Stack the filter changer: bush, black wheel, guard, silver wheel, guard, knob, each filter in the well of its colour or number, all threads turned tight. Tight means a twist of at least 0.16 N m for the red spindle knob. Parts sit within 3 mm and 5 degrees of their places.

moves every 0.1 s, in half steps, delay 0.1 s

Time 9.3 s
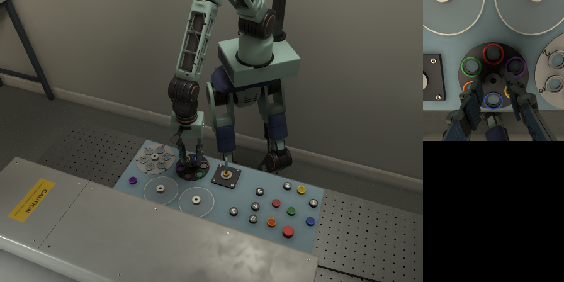C547 R477723443500600499401500510034e504592500

R500518500
R500510500
hold
hold
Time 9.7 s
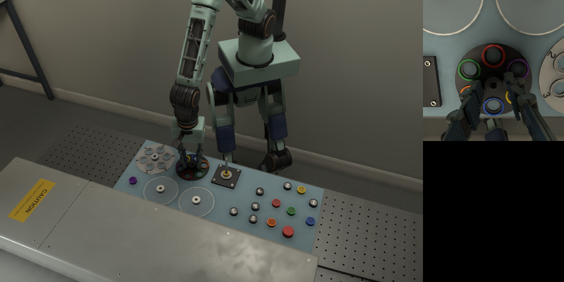C547 R478726443500600499401500510034e503594499

R500500500500500500480
hold
hold
hold
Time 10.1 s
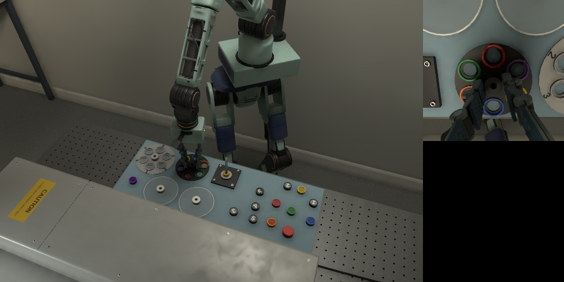C547 R477726443500600499401500510025e503594499

hold
hold
hold
hold
R500478500500504500500
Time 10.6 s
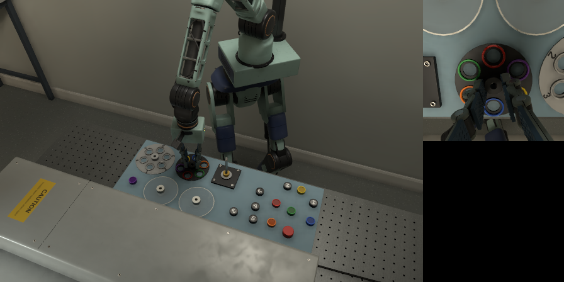C547 R477726443500600499401500510025e503594499

R502452499500508500500
R509428497500512500500
R517414494500514500500
R530414488500516500500
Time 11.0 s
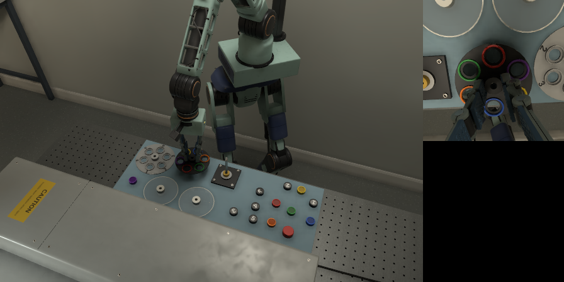C547 R479712442500600499402500518025e508587505

R541420484500516500500
R558434478500516500500
R571448473500516500500
R578470469502516499500
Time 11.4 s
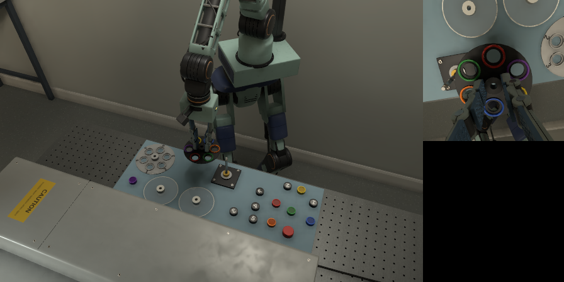C547 R491698437499600499405500530025e517582509

R578490469502516499500
R565512474499514498500
R545524483497510499500
R523520492
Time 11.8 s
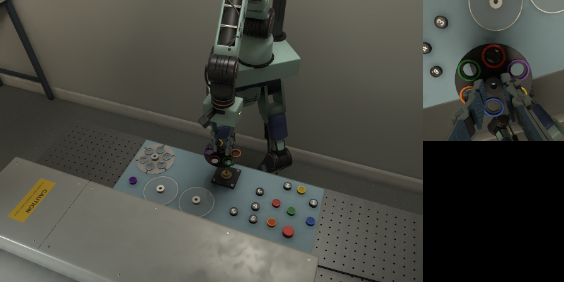C547 R505699432500600499408500540025e522583506

hold
hold
hold
R500508500
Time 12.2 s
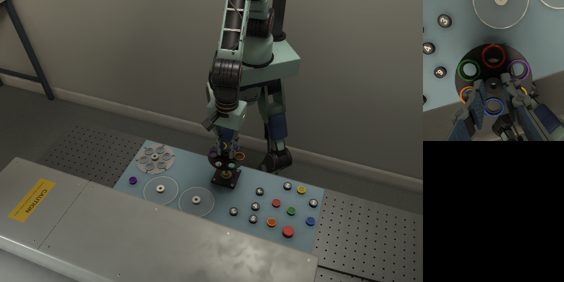C547 R506700432500600499408501540025e522583505

R500516500502498499500
R500520500502490499500
R499518498500482500500
R500518500500478500500
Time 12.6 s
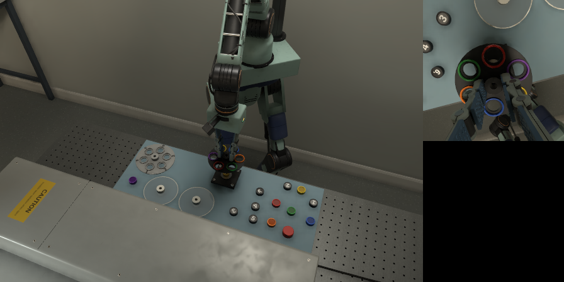C547 R506704432500600499406500534025e521584503

R500518500500476500500
R500522500500472500500
R500526500498470501500
R500536500500478500500
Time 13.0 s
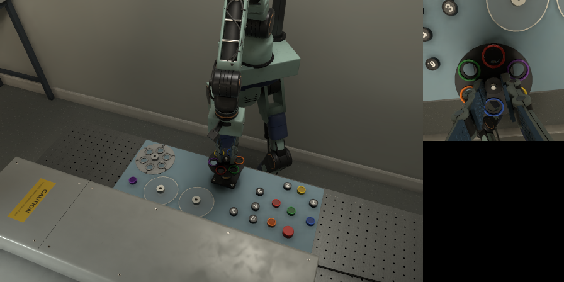C547 R506708431500600499401500514025e519586501

R500546500500492500500
R500546500
R500538500
R500526500
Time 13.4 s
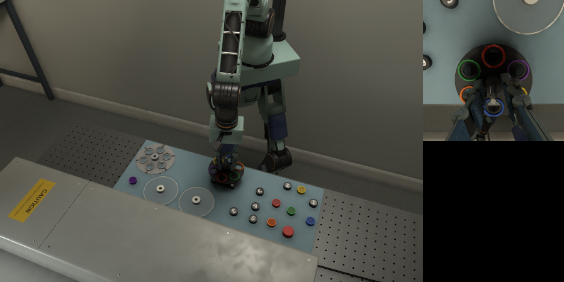C547 R506718431500600499401500511025e518590497

R500518500500500500510
R500508500500500500509
hold
hold
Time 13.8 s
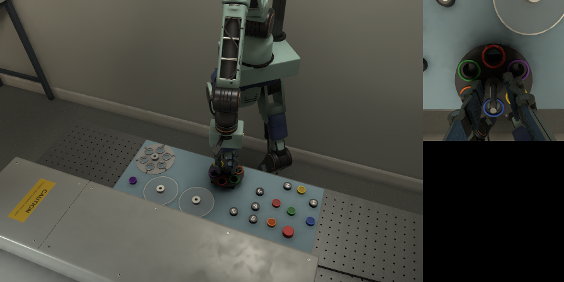C547 R506720431500600499401500511034e517591496

hold
hold
R502482489
R507464472
R520464442
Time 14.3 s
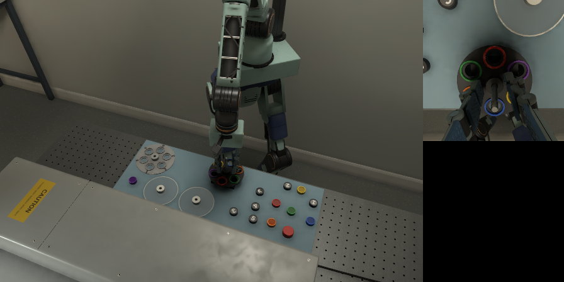C547 R507716429500600499401500511034e518590496

R535478418e508530461
R549494407
R557502413
R571506423
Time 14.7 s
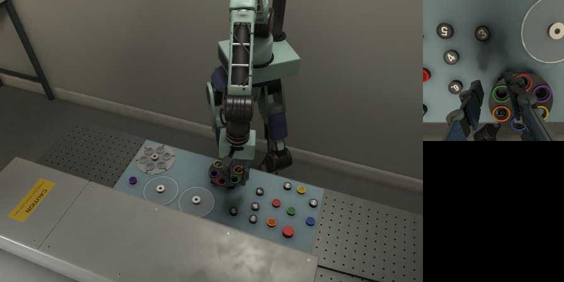C547 R516714411500600500401500511034e521598486

R579510435
R588514449
R594516459
R597518475
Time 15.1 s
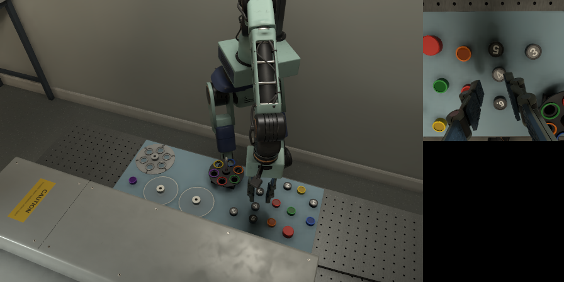C547 R535716399500600500401500511034e531607477

R597522486
R583524495
R561524500
R530514502
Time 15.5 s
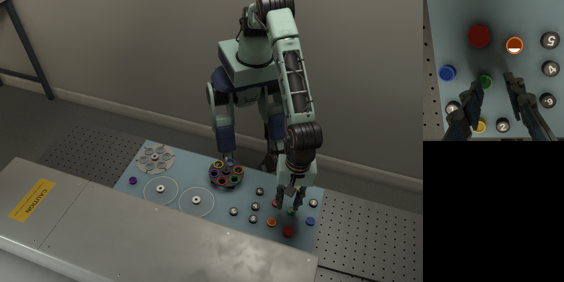C547 R552721397500600500401500511034e538610475

R511506501
hold
hold
R498518501
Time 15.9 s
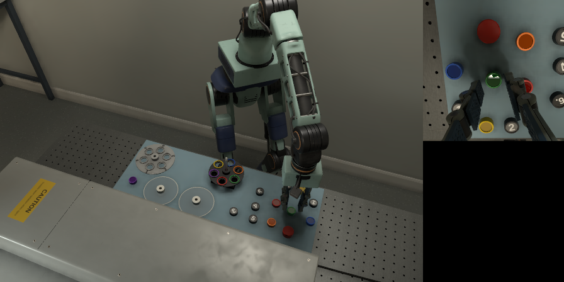C547 R554722397500600499401500511034e540611474

R498534501500498500480
R498530501
hold
hold
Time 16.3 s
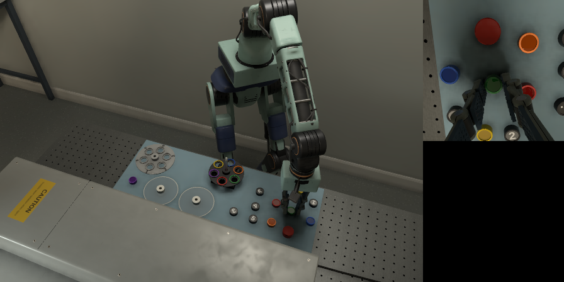C547 R554727397500600499400500510025e540613473

hold
hold
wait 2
R491482505
R477466514500498500500
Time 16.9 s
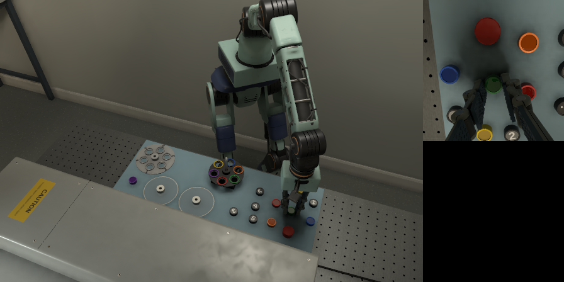C547 R554727397500600499400500510024e540613473

R453460529499496498500
R432468542500496500500
R422474550502496499500
R422480550502496499500
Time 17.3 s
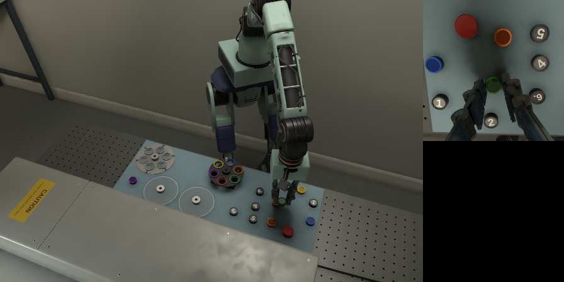C547 R543719404500600499400501507024e533602481

R420486551502496499500
R420488551500496500500
R420490551501494502500e457472536
R424494549
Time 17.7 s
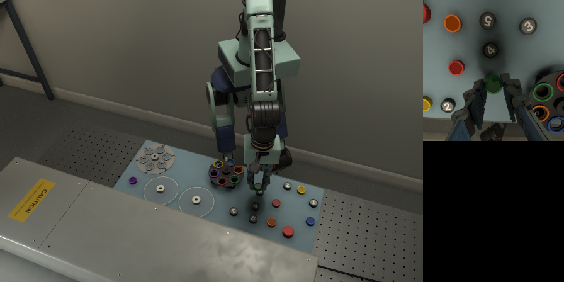C547 R527716414501600499400501504024e526596487

R434502542503496501500
R450506532
R472506518
R492502507500500500500
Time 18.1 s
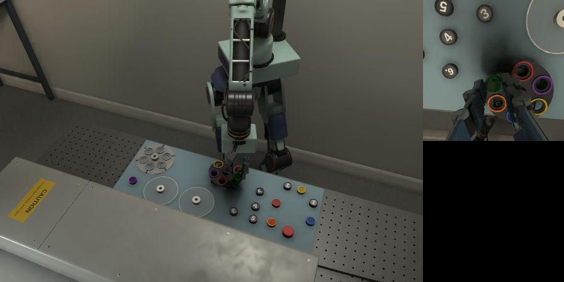C547 R512716424501600499400501501024e518592493

hold
hold
R499508498
R499516498
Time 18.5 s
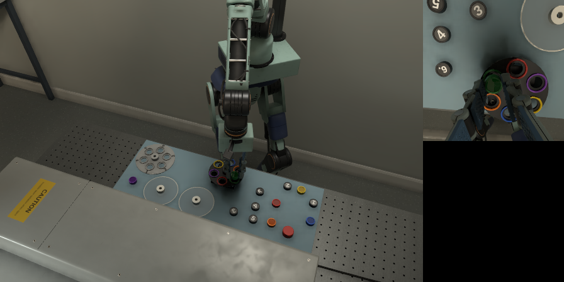C547 R512716424501600499400501501024e518592493

R501518497
R502514499500500500510
R501508502
hold
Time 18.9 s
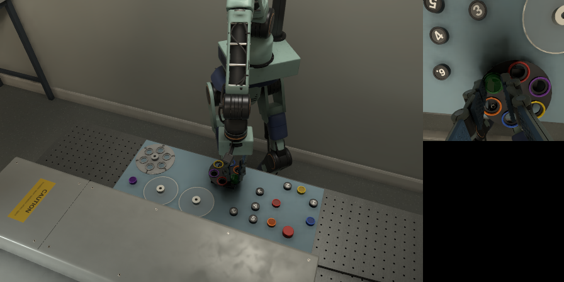C547 R512720424501600499400501501030e518594492

R500500500
hold
hold
R507482489500506500500
R518468473500512500500
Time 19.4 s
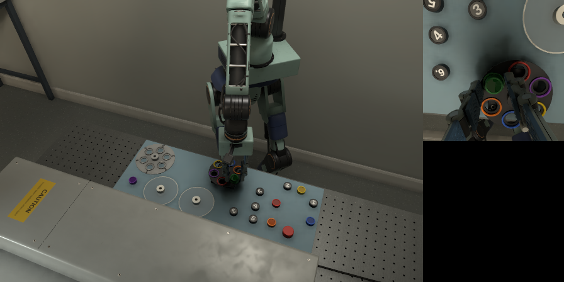C547 R512720424501600499400501502035e519594492

R538472445500516500500
R554490424500520500500
R563504413500522500500
R563510413500522500500
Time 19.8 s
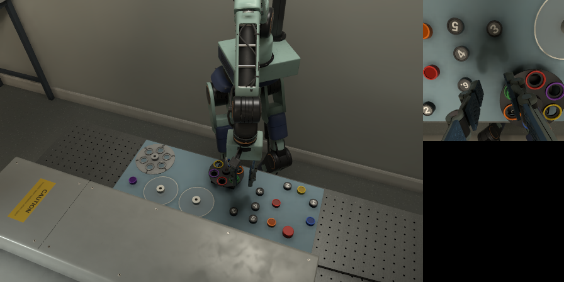C547 R521715411501600499401501515035e525600484

R562516411500522500500
R558522417498522501500
R549526433498518501500
R536528450498514501500
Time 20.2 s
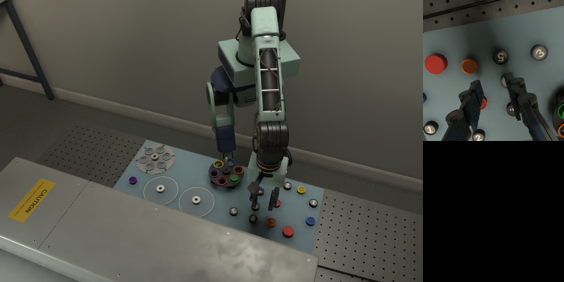C547 R535719392500600500405500531035e533615472

R518518473
hold
hold
hold
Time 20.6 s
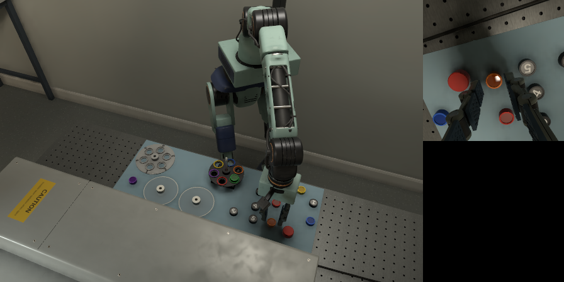C547 R538722388500600500406500535035e535619469

R500520500
R500534500
R498528501
hold
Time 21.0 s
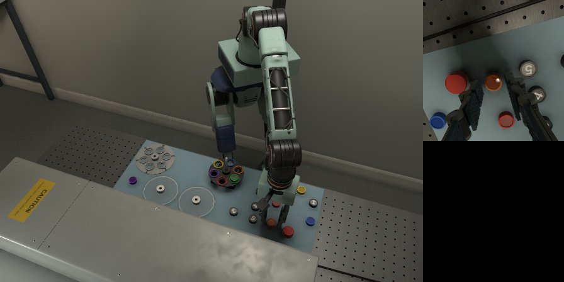C547 R538727388500600500406500535035e534621468

hold
R500500500500502500479
hold
hold
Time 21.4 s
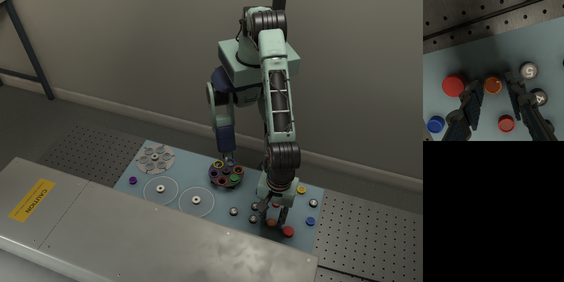C547 R538727388500600499407500536028e534621468

hold
hold
hold
hold
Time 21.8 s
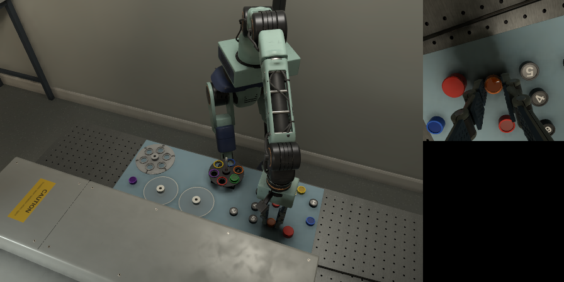C547 R538727388500600499407500536024e534621468

hold
R495480510500504500500
R487464524500510500500
R475458551499514498500
R464464574500516500500
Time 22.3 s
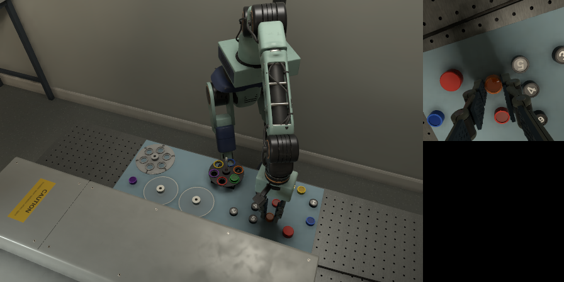C547 R535721393500600499409501542024e533613473

R459468584500518500500
R460474588502518499500
R458482588504516499500
R456486589503518501500
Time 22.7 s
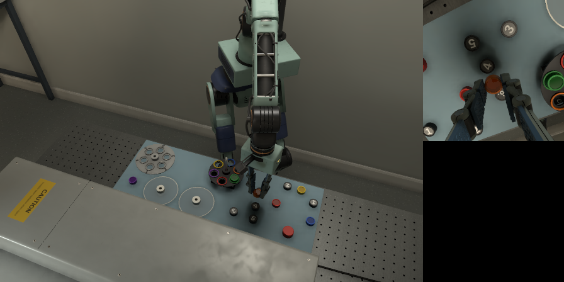C547 R526715412501600498415501553024e530597486

R456490589503518501500e483452555
R460496586502516499500
R465508571502514499500
R475516551502512499500
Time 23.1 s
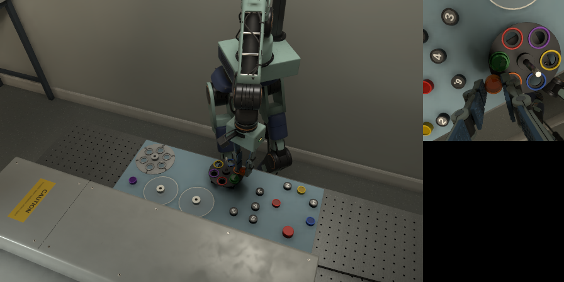C547 R517715430500600498422502563024e527588497

R488514527
hold
hold
hold
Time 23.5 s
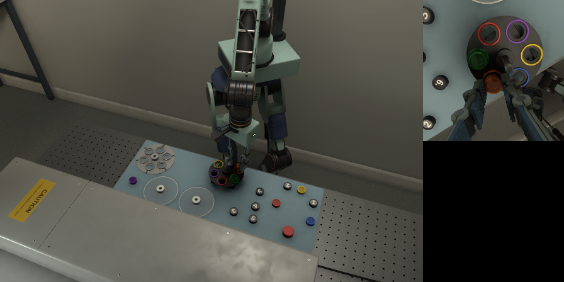C547 R516717433500600499424501565024e526587498

R500508500
R500516500501500502500
R500520500
R499516498500500500510
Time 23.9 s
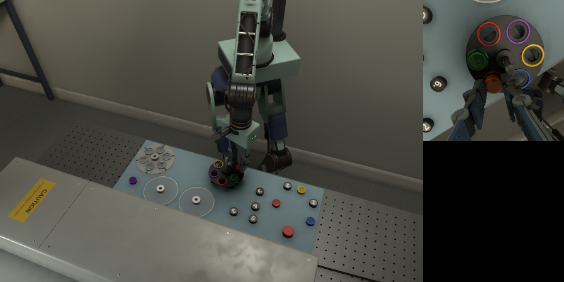C547 R516719433500600499424500565024e526588497

hold
hold
hold
hold
hold
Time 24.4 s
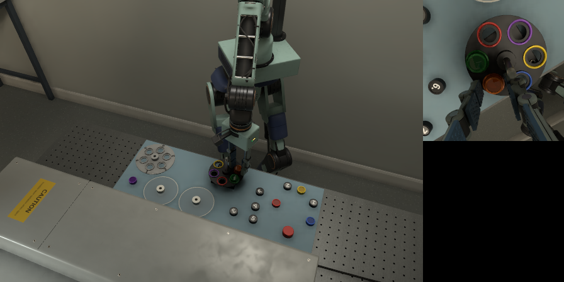C547 R516720433500600499424501565035e526589496

R506480494
R516460484
R537464460
R560484439
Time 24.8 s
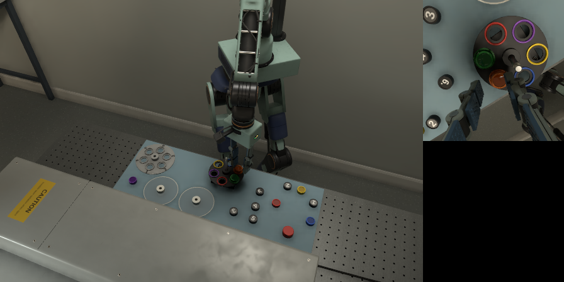C547 R520714429500600499424501565035e528588496

R570502427
R570512427
R567520430
R564528434
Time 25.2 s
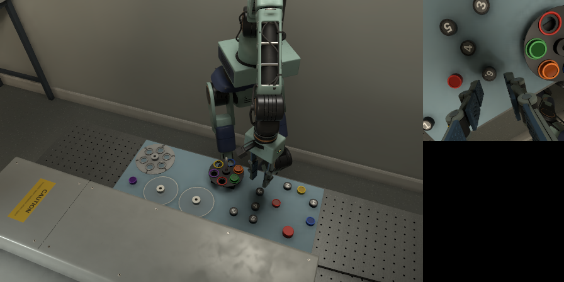C547 R535716413500600500424500565035e535596486

R555532445
R538532462
R519520481
hold
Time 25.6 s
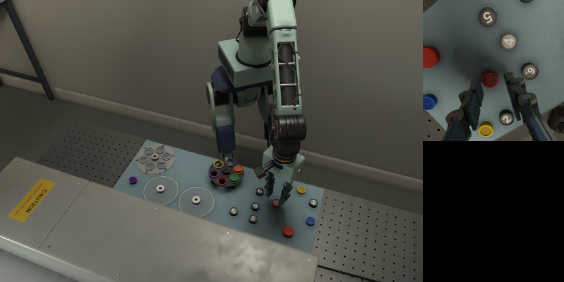C547 R543722405500600500424500565035e540605479

hold
R500498500
R499502498
R499518498
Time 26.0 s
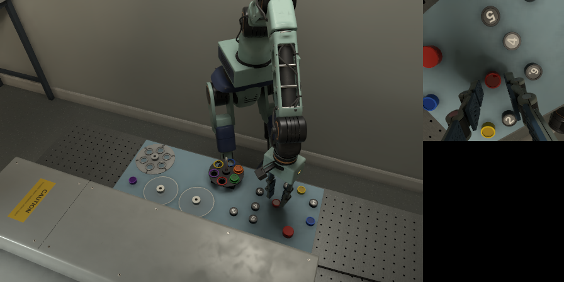C547 R544722404500600499424500565035e539605479

R500532500
R500526500
hold
hold
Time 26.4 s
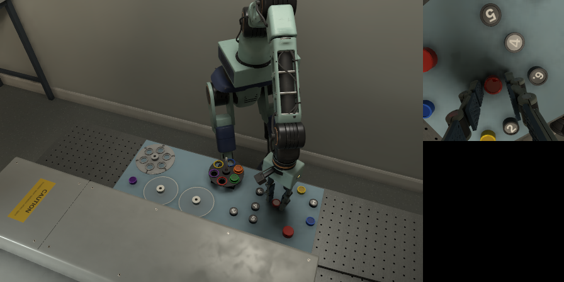C547 R544727404500600499424500565035e539607477

R500498500500500500479
hold
hold
hold
